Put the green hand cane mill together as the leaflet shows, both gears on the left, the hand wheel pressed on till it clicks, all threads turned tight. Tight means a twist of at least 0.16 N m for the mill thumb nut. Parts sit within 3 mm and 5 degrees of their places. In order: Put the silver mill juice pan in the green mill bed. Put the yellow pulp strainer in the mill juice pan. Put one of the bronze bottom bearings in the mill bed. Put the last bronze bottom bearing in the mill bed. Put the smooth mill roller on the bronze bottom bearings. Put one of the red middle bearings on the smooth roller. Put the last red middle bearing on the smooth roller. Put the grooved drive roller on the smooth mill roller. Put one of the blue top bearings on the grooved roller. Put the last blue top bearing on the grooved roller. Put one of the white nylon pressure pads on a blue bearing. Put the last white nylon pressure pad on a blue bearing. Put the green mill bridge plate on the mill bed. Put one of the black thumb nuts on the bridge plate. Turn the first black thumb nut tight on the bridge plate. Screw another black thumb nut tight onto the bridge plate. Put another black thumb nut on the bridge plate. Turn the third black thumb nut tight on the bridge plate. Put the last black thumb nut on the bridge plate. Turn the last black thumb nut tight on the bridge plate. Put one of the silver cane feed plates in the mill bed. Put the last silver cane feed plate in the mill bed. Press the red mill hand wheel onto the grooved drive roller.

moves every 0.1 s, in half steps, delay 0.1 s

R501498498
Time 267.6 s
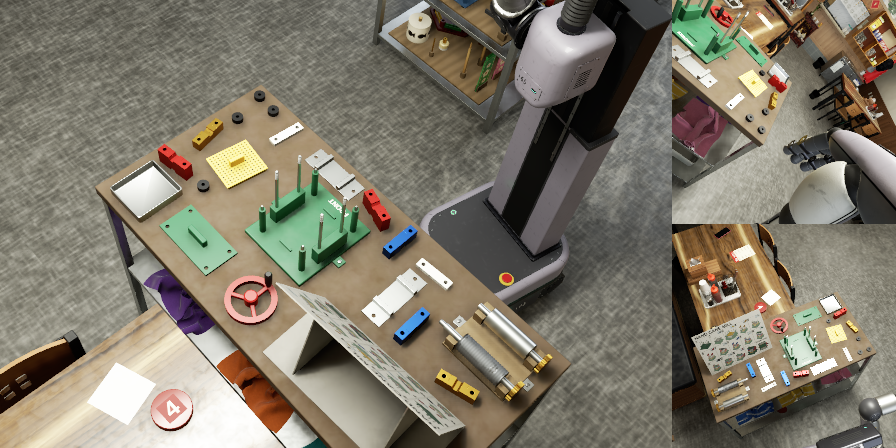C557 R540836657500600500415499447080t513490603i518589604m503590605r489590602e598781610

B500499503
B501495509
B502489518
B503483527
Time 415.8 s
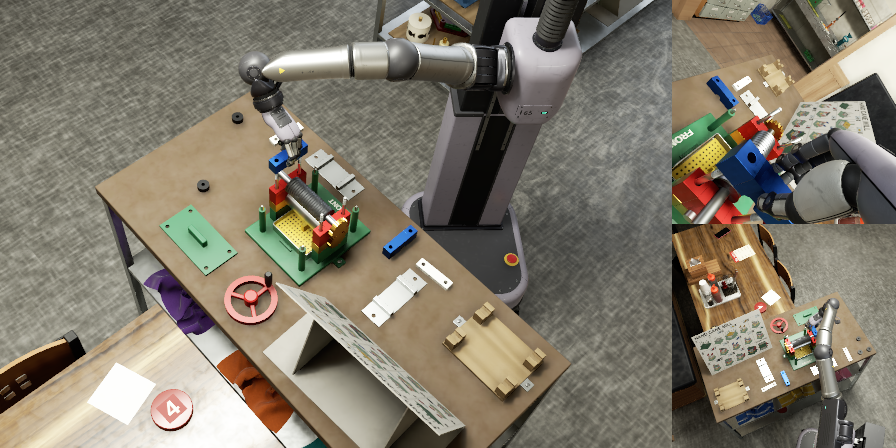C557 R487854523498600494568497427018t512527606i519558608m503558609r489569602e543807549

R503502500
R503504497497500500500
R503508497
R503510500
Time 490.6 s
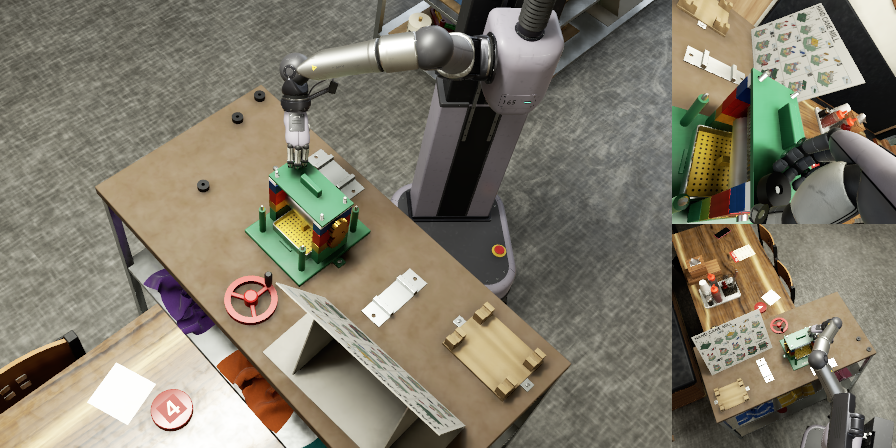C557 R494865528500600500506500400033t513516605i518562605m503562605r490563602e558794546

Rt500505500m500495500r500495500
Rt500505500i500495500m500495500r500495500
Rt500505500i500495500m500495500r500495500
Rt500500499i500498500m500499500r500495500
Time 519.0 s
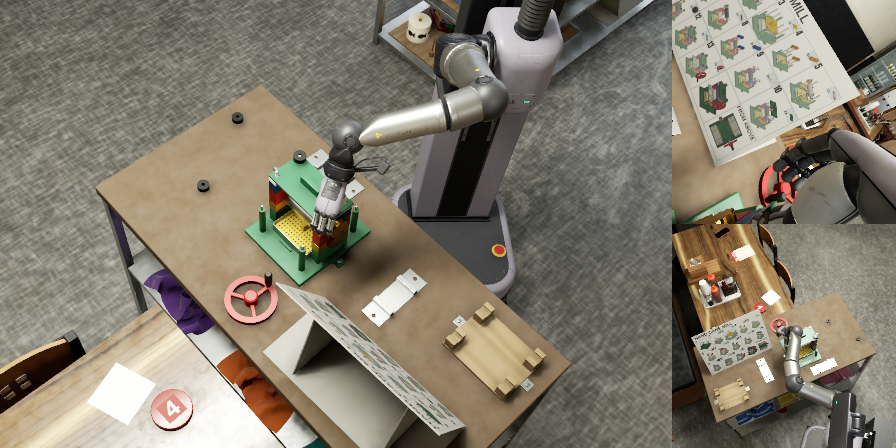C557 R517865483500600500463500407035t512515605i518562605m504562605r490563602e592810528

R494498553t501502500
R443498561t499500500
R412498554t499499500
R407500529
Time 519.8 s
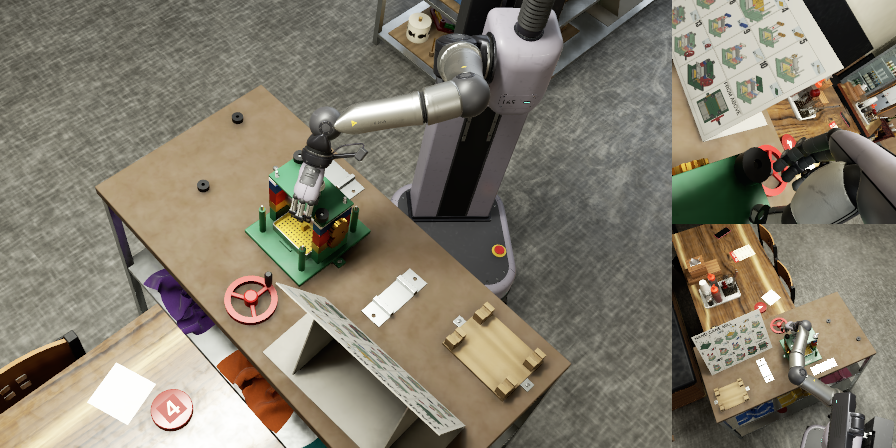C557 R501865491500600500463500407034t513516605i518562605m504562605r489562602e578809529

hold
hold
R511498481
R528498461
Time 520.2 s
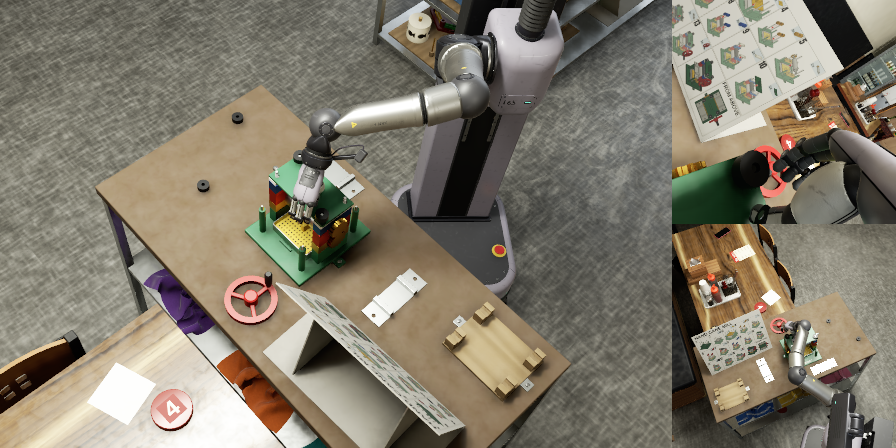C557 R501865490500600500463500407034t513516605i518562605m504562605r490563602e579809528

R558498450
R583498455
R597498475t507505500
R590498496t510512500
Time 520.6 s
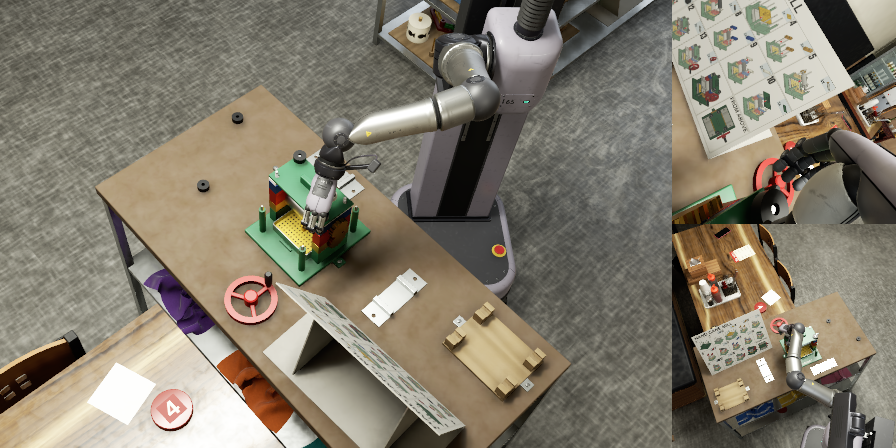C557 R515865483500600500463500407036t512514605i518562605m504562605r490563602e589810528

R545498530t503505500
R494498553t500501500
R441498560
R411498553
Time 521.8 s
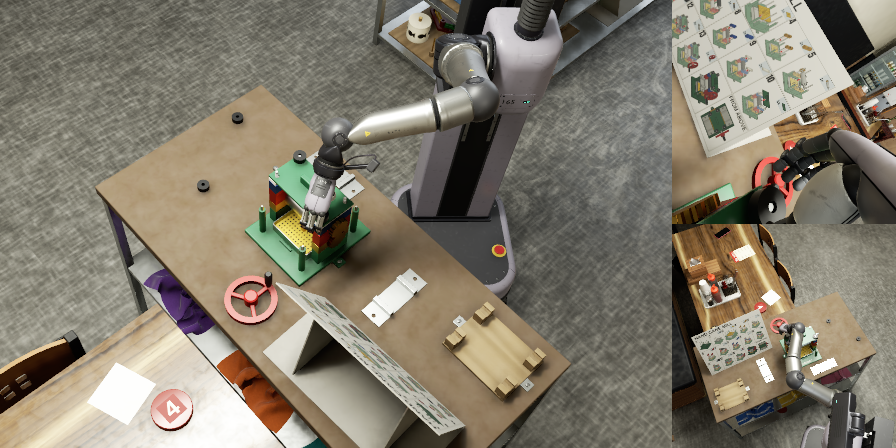C557 R512865484500600500463500407038t509511604i518562605m504562605r489563602e589811528

R548500527t505506500
R497498550t501502500
R453498555t499500500
R434498544
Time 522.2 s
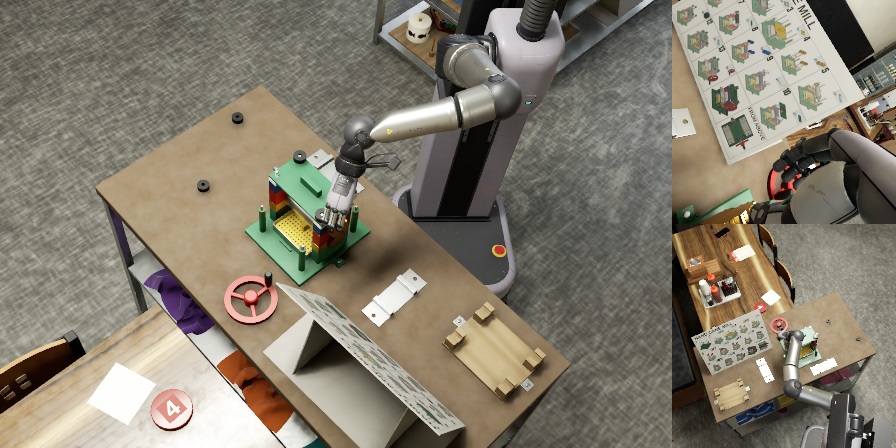C557 R516865489500600500463500407033t513516605i518562605m504562605r491565602e593809529

R442500516
R459502496500494500500m499500500r499492500
R478502492500456500500m499496500
R495500490500412500500m499497500r500499500
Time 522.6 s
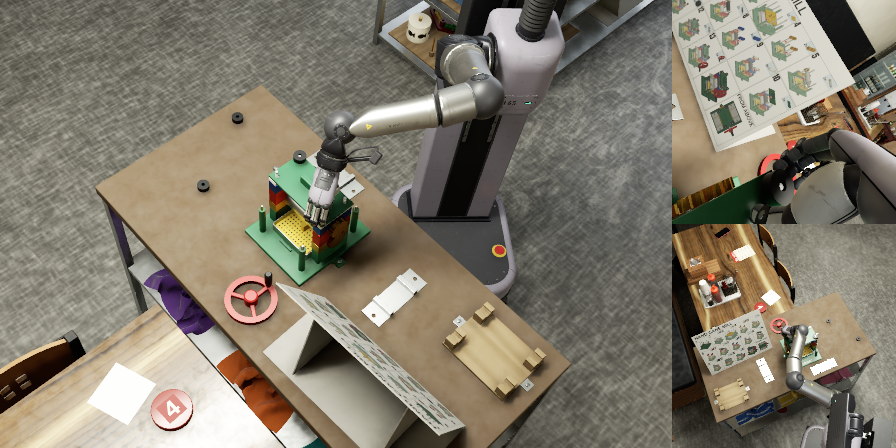C557 R507865490500600500471500404034t513516605i518562605m503563605r490562602e583808529

R502498494498382499500m500499500
R503498500498378499500
R502498504498414499500
R502496504498456499500
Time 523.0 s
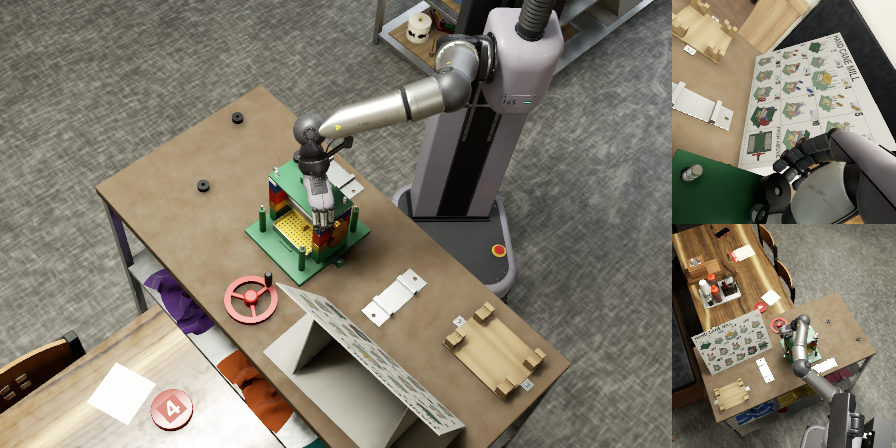C557 R507865489500600500537500407033t513516605i518562605m503562605r490563602e565808532

hold
hold
hold
Rt500504500i500496500m500496500r500496500
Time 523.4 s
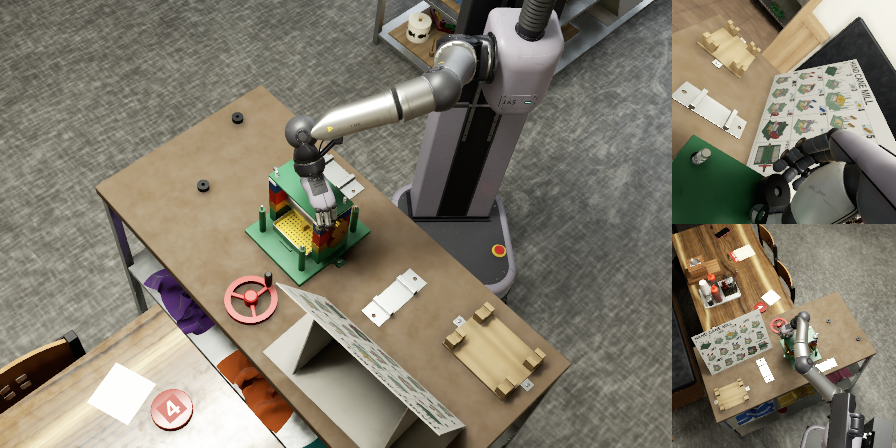C557 R508865489501600500542500409033t513516605i518562605m503562605r490563602e564809532

Rt500505500i500495500m500495500r500495500
Rt500505500i500495500m500495500r500495500
Rt500499500i500495500m500495500r500495500
Rt500499500i500495500m500495500r500495500
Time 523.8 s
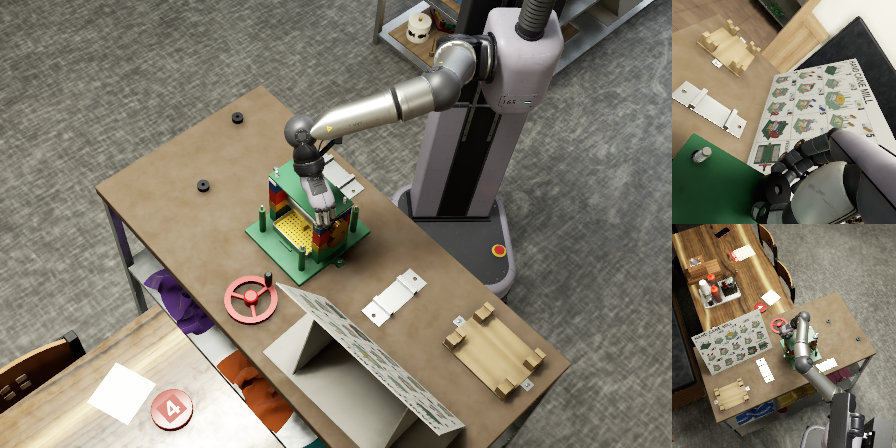C557 R508865489501600500542500409026t513518605i518557605m503557605r490557602e564809532

Rt500503500i500499500m500499500r500494500
Rt502522494i499492497m500497498
Rt504538484i499483493m500492496
R502498501500502500500t506546475i499476489m501487494
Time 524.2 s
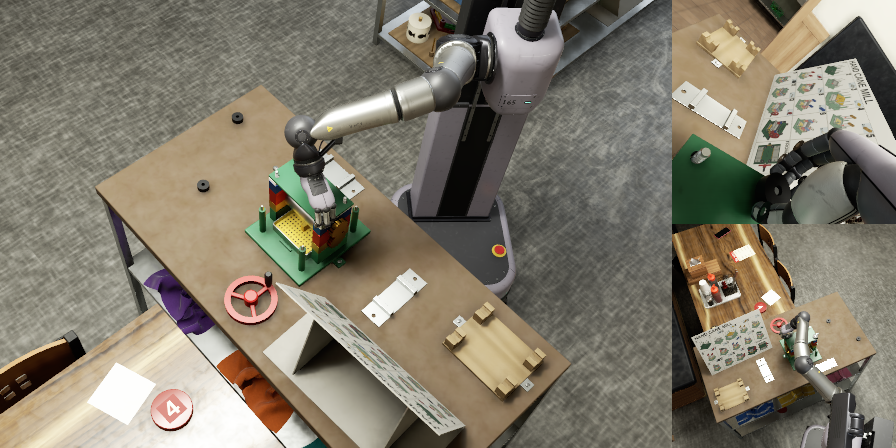C557 R508865490501600500542500409022t512521604i518556605m503556605r490551602e564809532

R500498500500516500500t506543476
R498498499499532502500t507542476i499474488m501485493r500499500
R498496499500542503500m500484493
R497496497500546503500
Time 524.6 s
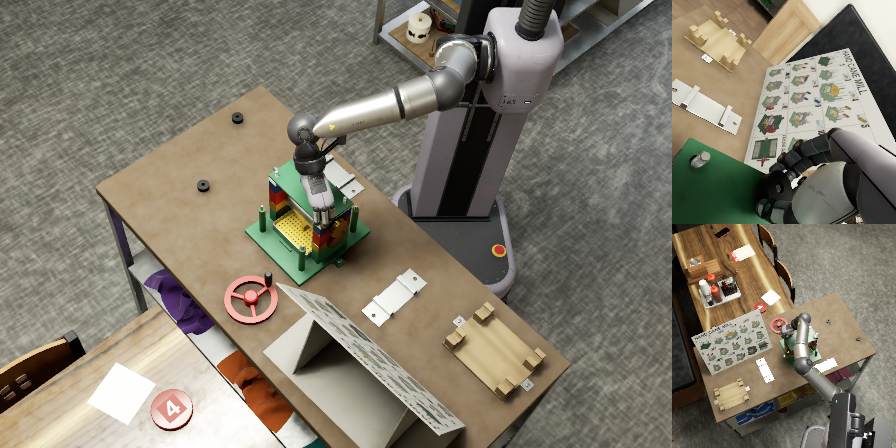C557 R508865490501600500529500404021t510522604i517556605m503557605r490551602e567808531

R491498498502548501500
R490498499500550500500
R490498499499550502500
R492498501499550502500
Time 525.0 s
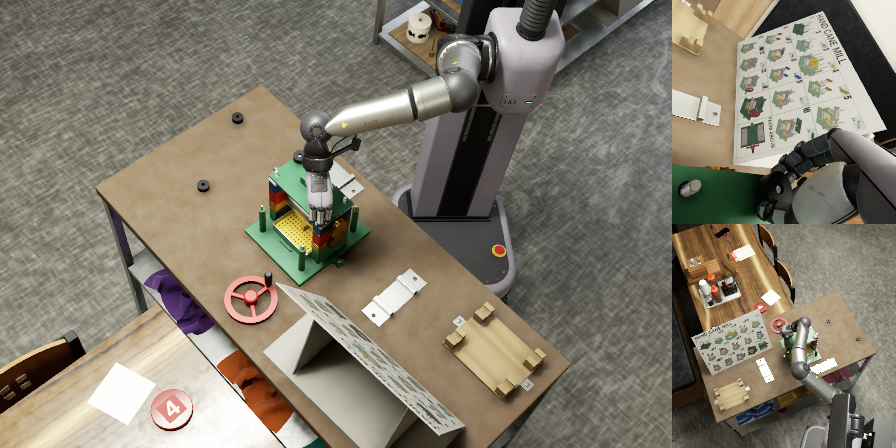C557 R508865489501600500498500400021t508522604i517555605m503556605r490550602e574807530

R490498502500550503500t512542476
R490498502500550503500
R492496504500552503500
R492496504499550502500t514543475
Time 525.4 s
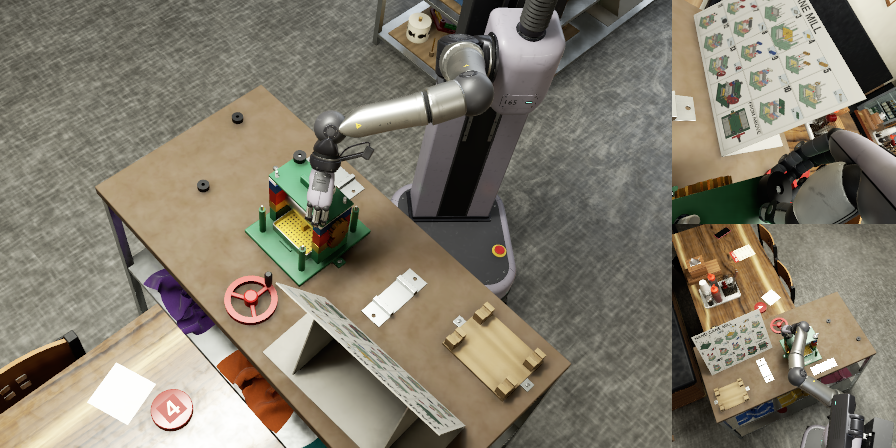C557 R508865489501600500473500404021t508522604i517555605m503556605r490550602e581808529

R492496504500536500500
hold
hold
R490496505500504503500t516542475
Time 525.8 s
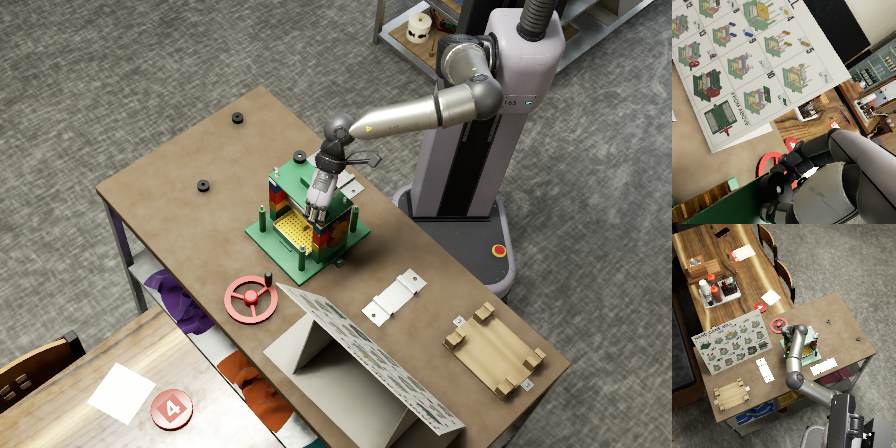C557 R508865489501600500460500409020t506522604i517555605m503556605r490550602e585809528

hold
hold
R492498506502520501500t517543475
R492498506502534501500
R492496506500532503500
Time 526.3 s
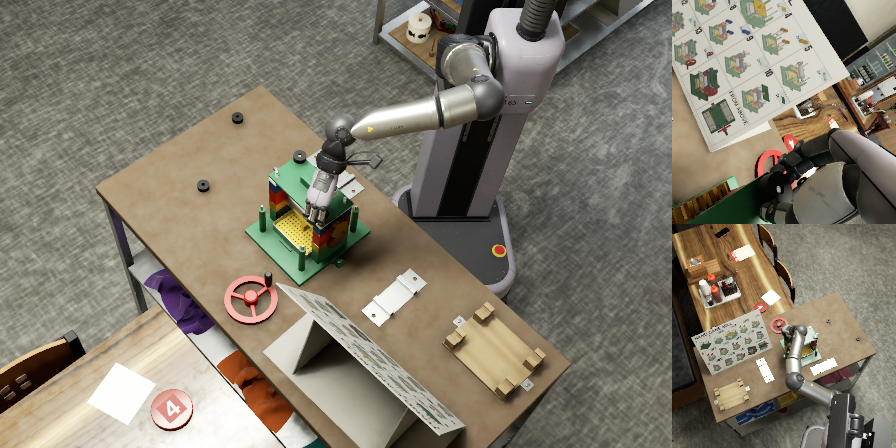C557 R508865489501600500453500412020t507523604i518555605m503557605r490550602e587810528

hold
hold
R489496509500506500500t519543474
hold
hold
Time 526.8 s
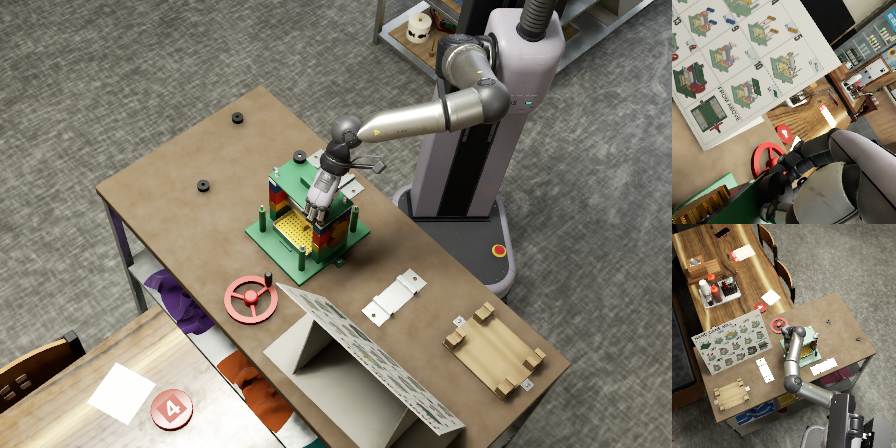C557 R508865489501600500447500415020t506523604i518554605m503557605r490550602e588811528

R492498506t516536483i499481492m501487495
R493498505t506513497i499493498m500495499
R496498505t500499500i499501500m500501500r500501500
R499498502t500498500i499502500m500502500r500503500
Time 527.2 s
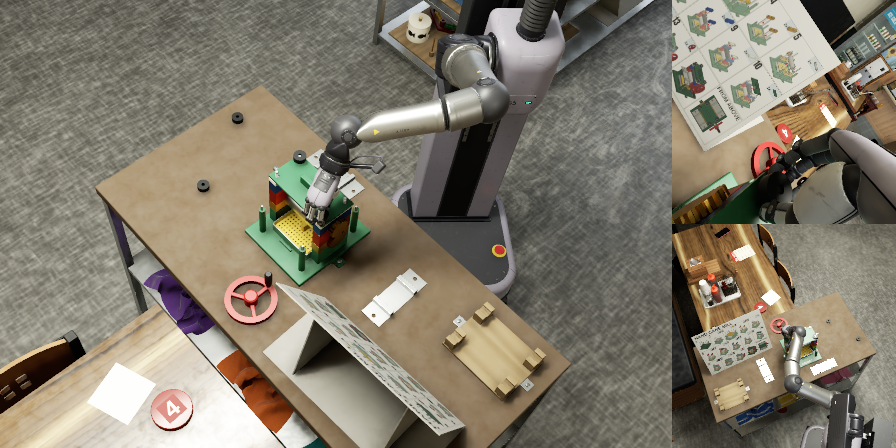C557 R508865489501600500447500415022t506521604i519555605m503557606r490550602e588811528

R500498503t500497500i499503500m500503500r500504500
R503496503t500497500i499503500m500504500r500505500
R504490501t503488500i499513500m500511500r500511500
R504482501t505486500i499519500m500514500r500516500
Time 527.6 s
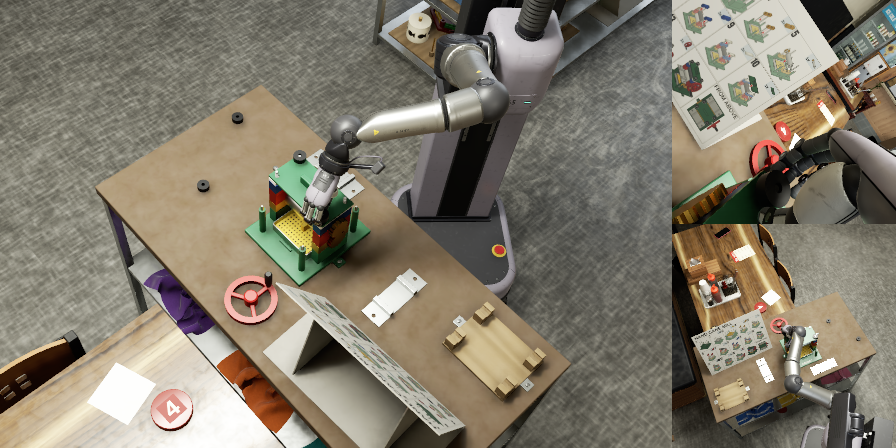C557 R507865489500600500445500416034t507516604i518561605m503563606r490557602e589811528

R503464500t505489500i500513500m500510499
R502446504i500504500r500510500
R492424519500502500500t502499500
R481414541500504500500r500503500
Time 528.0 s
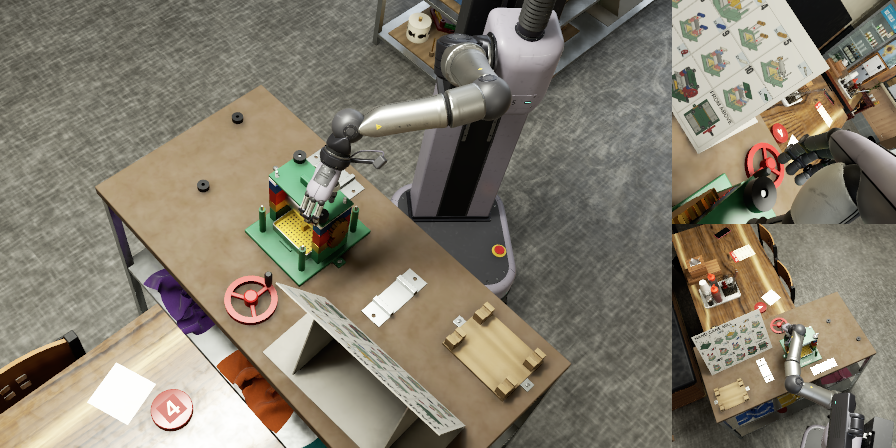C557 R507857490500600500445500416055t512505604i518573605m503573605r489572602e589808529

R463432574500506500500
R450462599500508500500
R441494615500508500500
R440514617500506500500
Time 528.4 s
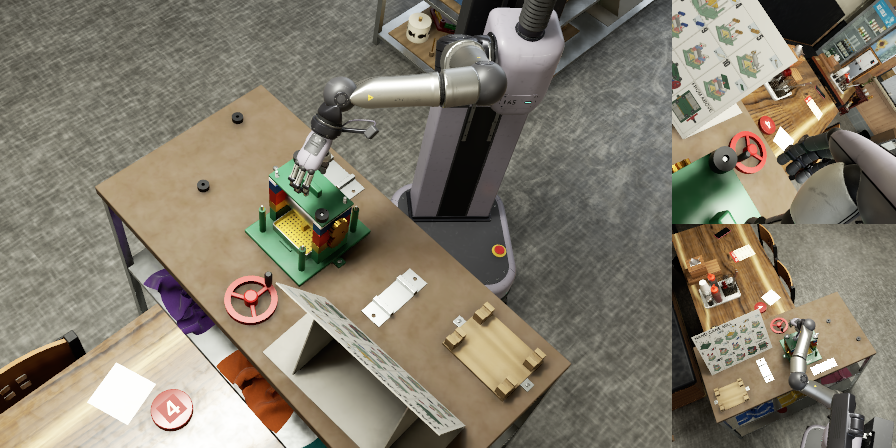C557 R497849507500600500441500419054t512506604i518573605m503573605r489573602e584802533

R440528617500506500500
R441536615500506500500
R443542614500508500500
R443548614502508501500
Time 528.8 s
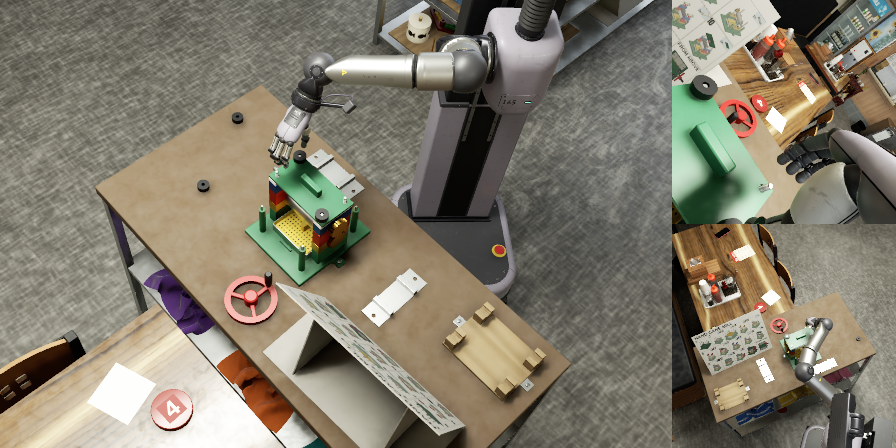C557 R487856528501600499438500421054t512506604i518573605m503573605r489573602e572798537

R444550612502506501500
R444552612502506501500
R444554610500506500500
R445556608500508500500
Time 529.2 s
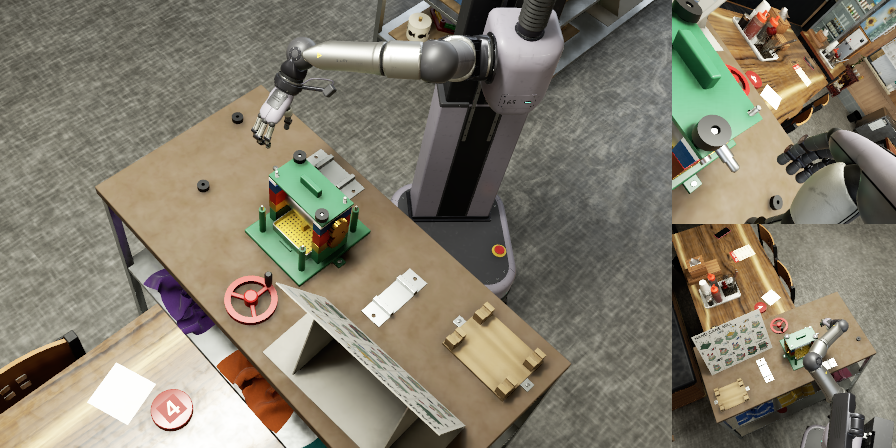C557 R477864545500600500436500423054t512506604i518573605m503573605r489573602e557798543

R445558608500508500500
R446560607502508501500
R446562607500506503500
R447564605502506501500
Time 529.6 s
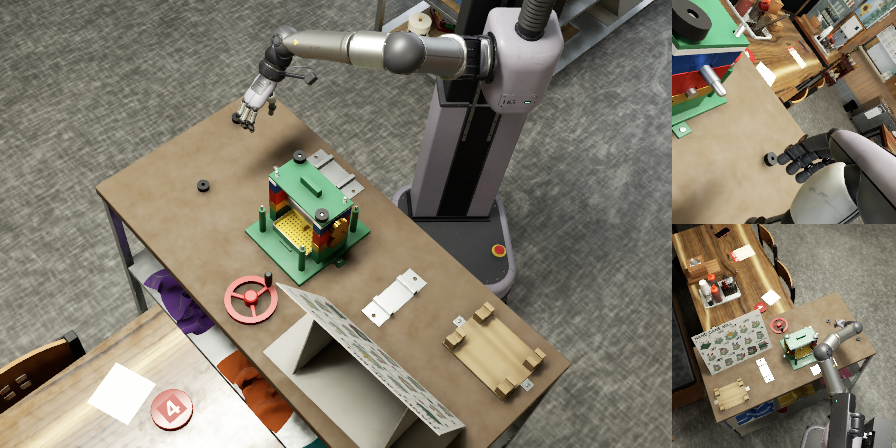C557 R467875564500600500432500426054t512506604i518573605m503573605r489573602e541803551

R449568603500506500500
R449570601500508500500
R450576599
R452580593500508503500
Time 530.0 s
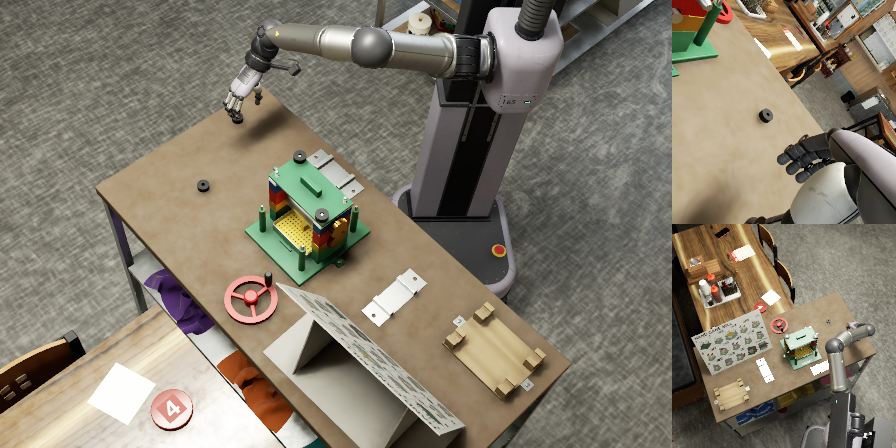C557 R456890584501600500429500429054t512506604i518573605m503573605r489573602e527812563

R463586574
R474584552502506501500
R488560527
hold
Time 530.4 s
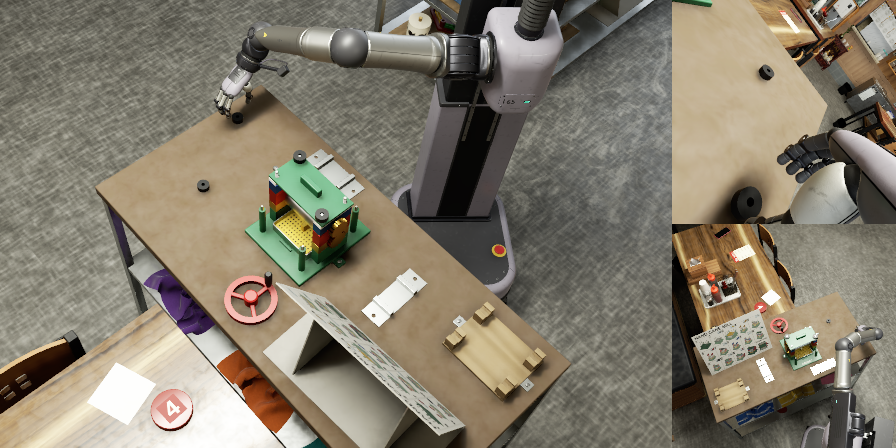C557 R452903593501600500427500431054t512506604i518573605m503573605r489573602e519823572

R502506501
hold
hold
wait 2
R503498497
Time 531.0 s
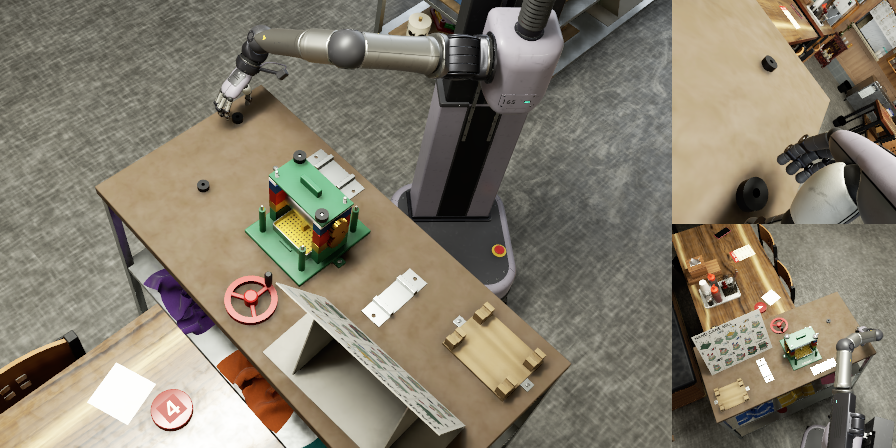C557 R452904593500600500427500431054t512506604i518573605m503573605r489573602e518824572

hold
R501498496
hold
hold
R503498500
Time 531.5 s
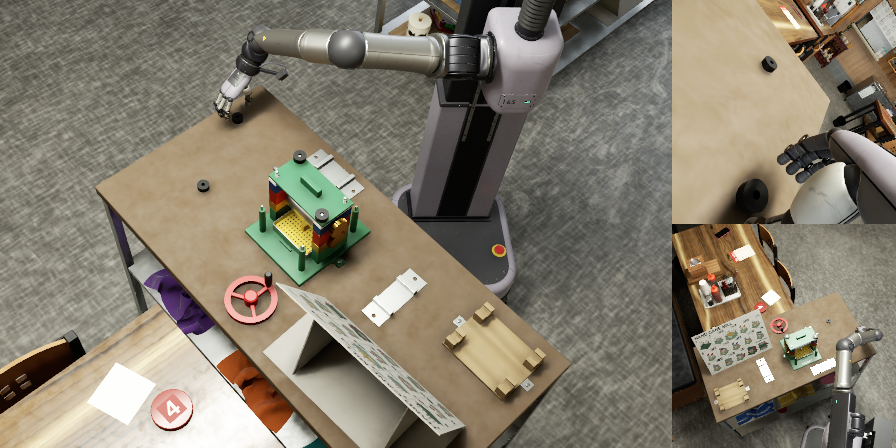C557 R452904593500600500427500431054t512506604i518573605m503573605r489573602e518824572

hold
R504506501
R507520501499500502500
R508530499
R506534500
